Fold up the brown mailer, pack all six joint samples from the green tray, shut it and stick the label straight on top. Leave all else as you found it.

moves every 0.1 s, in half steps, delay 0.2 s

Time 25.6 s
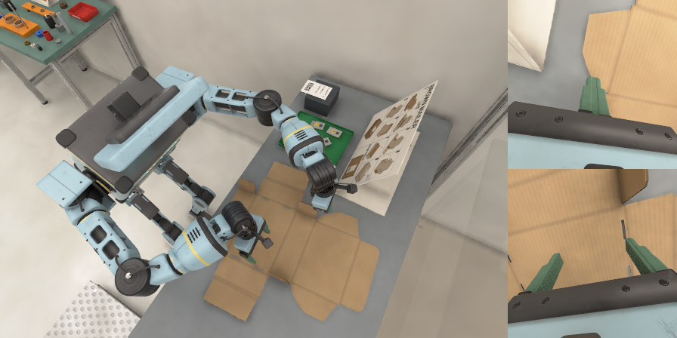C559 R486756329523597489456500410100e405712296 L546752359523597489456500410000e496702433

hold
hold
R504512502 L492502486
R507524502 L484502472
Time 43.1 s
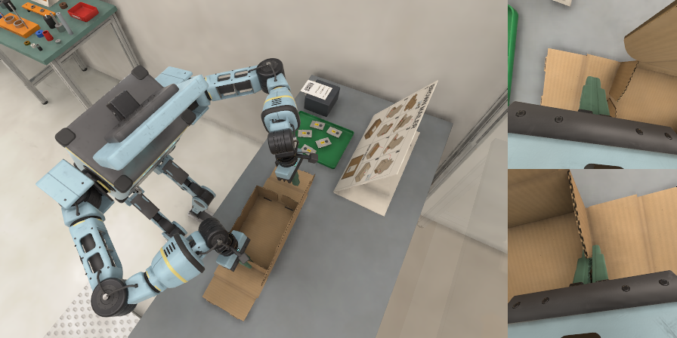C559 R476762315540589478453500412002e388719285 L520743382525596485453498412000e500697467

L528538581
L522548566497500500500
L513564538496500501500
L506570511
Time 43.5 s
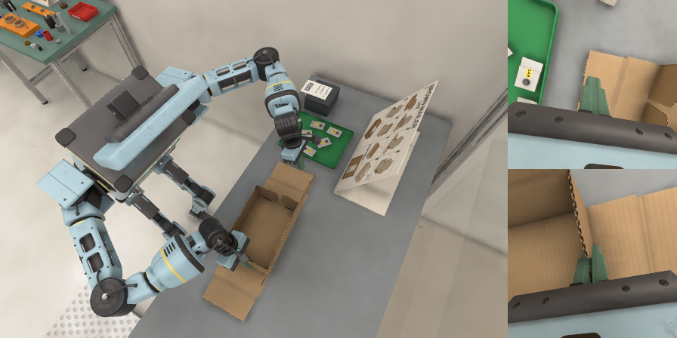C559 R476762315541589478453500412002e389718284 L526750402526595481453495412000e497702487

L496548488497500502500
L489514476495500504500
L487482472488500507500
L489460476480500510500
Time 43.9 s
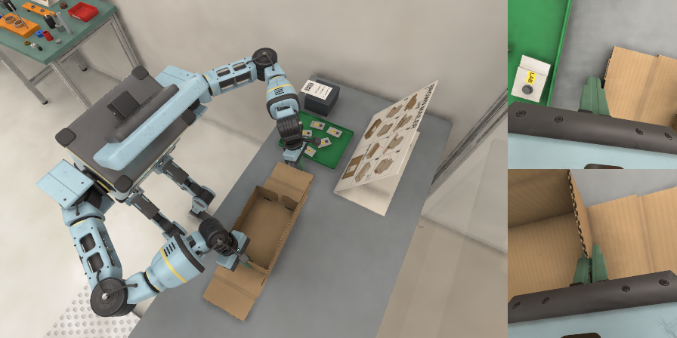C559 R476762315541589478453500412002e389718284 L527762406526594479453493412000e495708492

L483450468475500513500e494488515
L481456461475500513533
L484482465483502510500
L486514471490502507500
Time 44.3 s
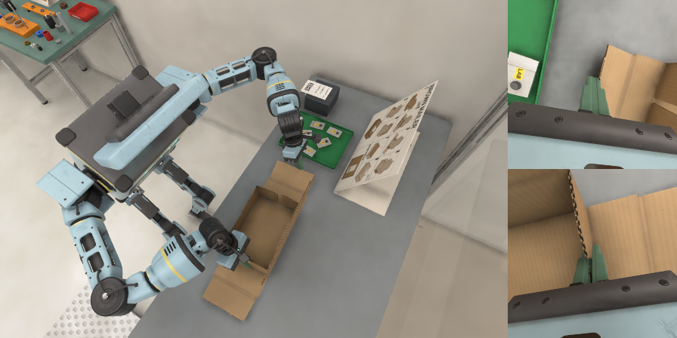C559 R476762315540589478453499412002e389718285 L525756402520592467455479413000e494707494

L486534471
L483536468498500501500
L483520468498500504500
L482498466496502505514
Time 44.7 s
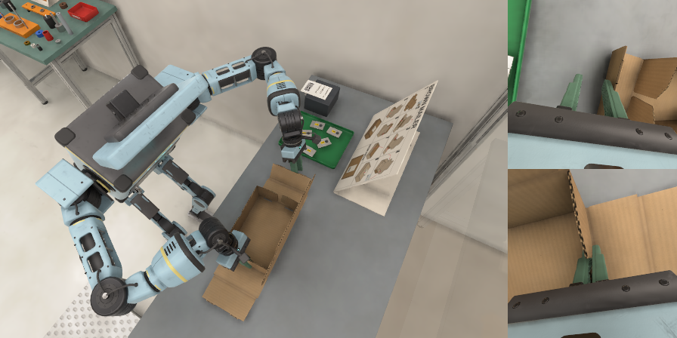C559 R476762315540589478453499412002e389718285 L522754396515589458455468416032e495707493

L479482461492502506500
L482460459488500507500
L478462454483500510500e505488486
L476470448478500511500
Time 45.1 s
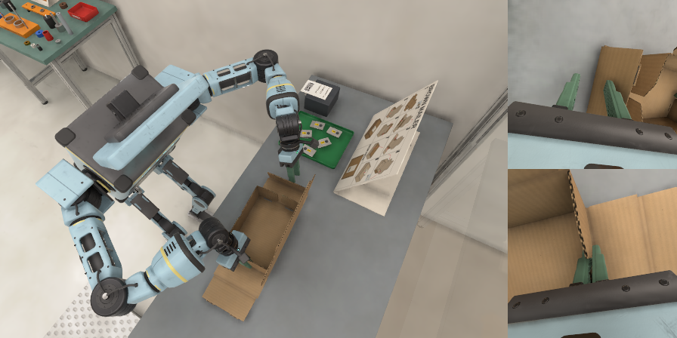C559 R476762315540589478453499412002e389718285 L518752390512588454456463418045e496707490

L474480445478500511500
L473488443483500510500
L472494446488500507500
L473498447492500503500
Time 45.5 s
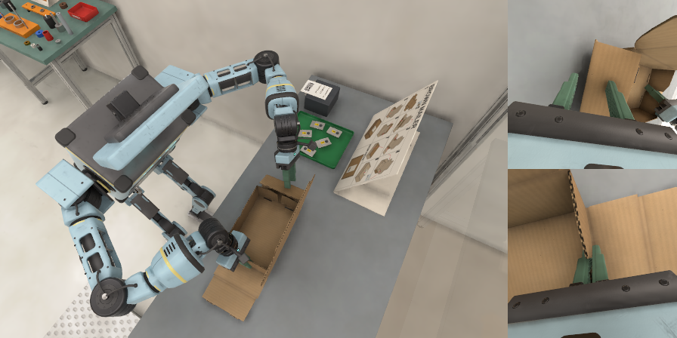C559 R476762315540589478453500412002e388718284 L513745380506581442460449424045e497707487

L475498449
L478498454e509490458
L487500472
L497500490
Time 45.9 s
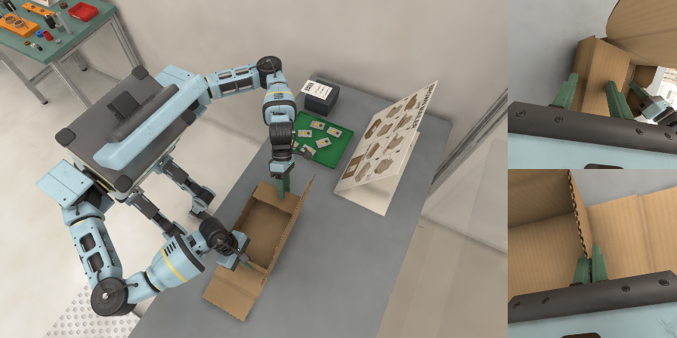C559 R476762315540589478453499412002e389718285 L507744369504577437462443428045e499707480

hold
hold
hold
L501508494512500493500
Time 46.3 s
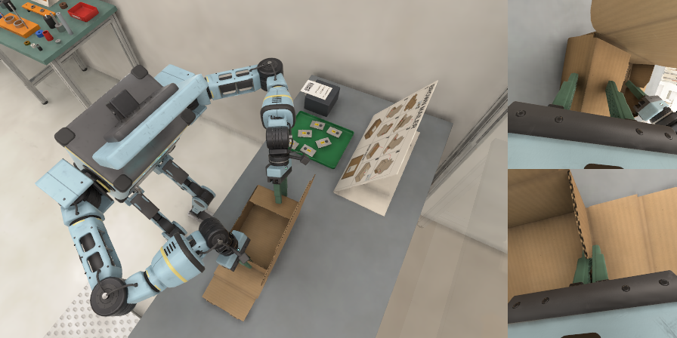C559 R476762315540589478453499412002e389718285 L505743365504577437462443428046e500706476

L498512491525500487500
L499514488532500483500
L499514488532502483500
L497520490532502483500
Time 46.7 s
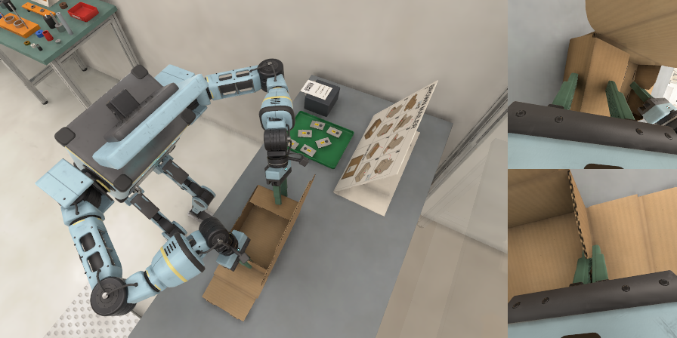C559 R476762315540589478453499412002e389718285 L505744365507582444459451423046e500704472

Re496510498 L497524490532500483500e498472437
L498528491531500485500e495476436
L498530494530500483500e493480440
L505534504522500483500
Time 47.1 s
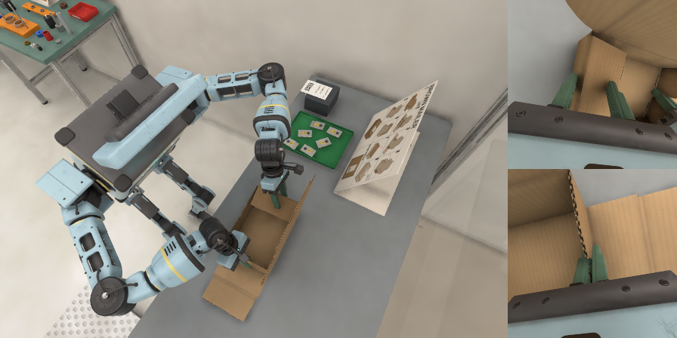C559 R476762315540589478453499412002e389718285 L505747364518592465454476414047e501698459

L511538514515500484500
L515544524503500480500
L514544522496500478470
L515536506493500480500
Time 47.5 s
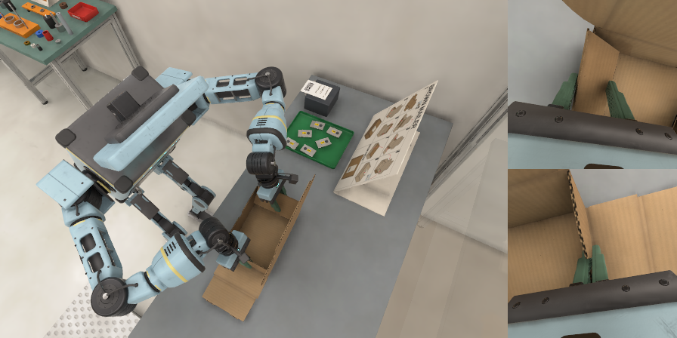C559 R476762315540589478453499412002e389718285 L505752365530593481453497412046e500695451

L514528492494498485500
L514520492
L510512497500500497482
hold
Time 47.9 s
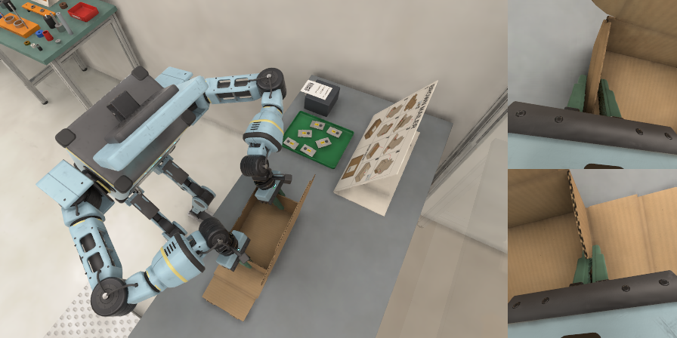C559 R476762315540589478453499412002e389718285 L507758366543587476453499412018e500699453

R503520500
hold
hold
hold
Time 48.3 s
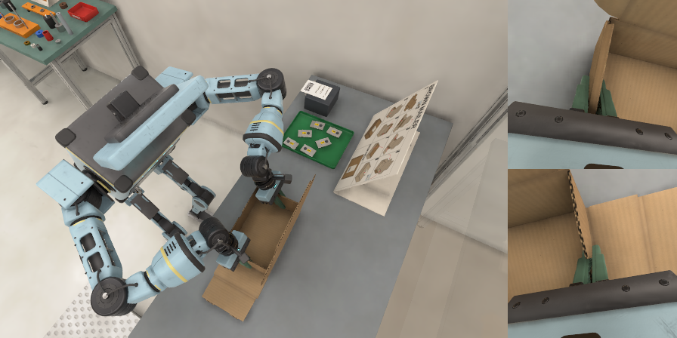C559 R476762315540589478453499412002e389718285 L508759367544587476453500412011e500699453

hold
L505512494500500500508
L504516495502500499500
L503522498
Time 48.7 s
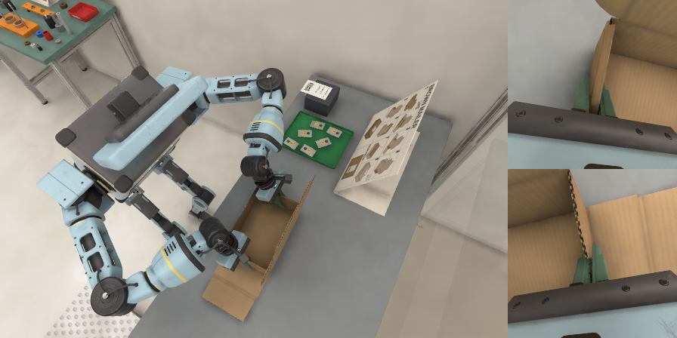C559 R476762315540589478453499412002e389718285 L508759367544587476453500412009e500699454

L504528499503500498508
L503532500
L503532500503500498500
hold
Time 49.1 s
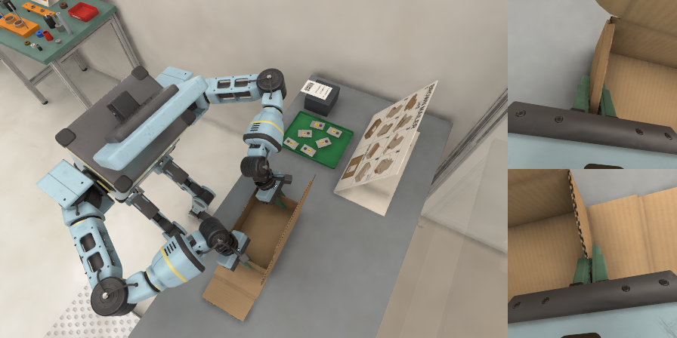C559 R476762315540589478453499412002e389718285 L508759367544587477452501412011e501699453

L504528499501500494508
hold
hold
R503512500503498498521 L506526501501500494531
R503504500
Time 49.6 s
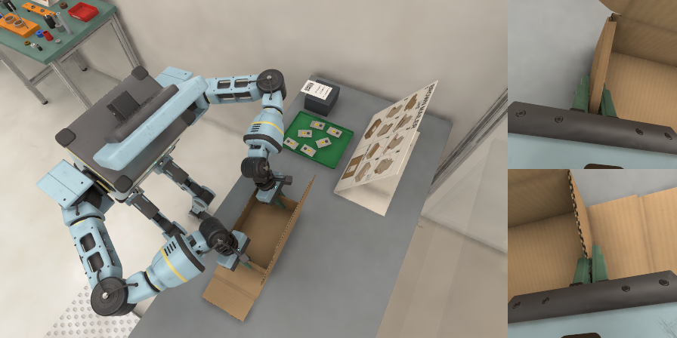C559 R476762315540589478453499412002e389718285 L508760367543588478452501412011e500699453

R503502500 L508528504508500491500
L509530508516500488500e497498472
L510532510518500487500e495496466
L509532508518500487500
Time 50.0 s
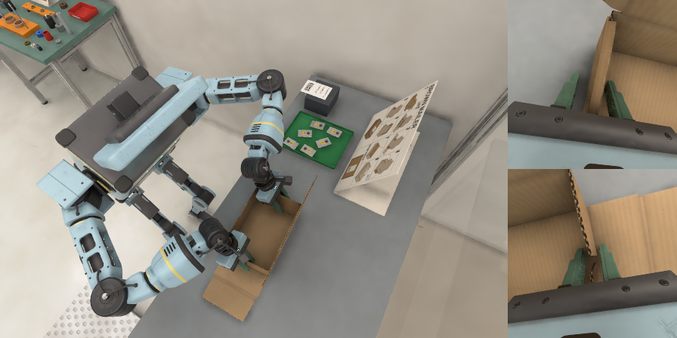C559 R476762315540589479453500412023e389718284 L508760367544588480452504412042e500699452

L509534506
L509534506508498491500
L509534506507496492500
L508532504505496494500
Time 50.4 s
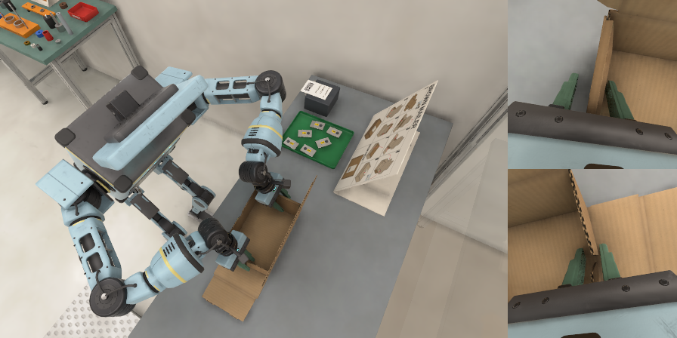C559 R476762315541589479453501412023e388718284 L509760368547587487451514414044e500697448

L506530501498496497500
L503526498490496503500
L502522493485496504500
L501516492482496503500
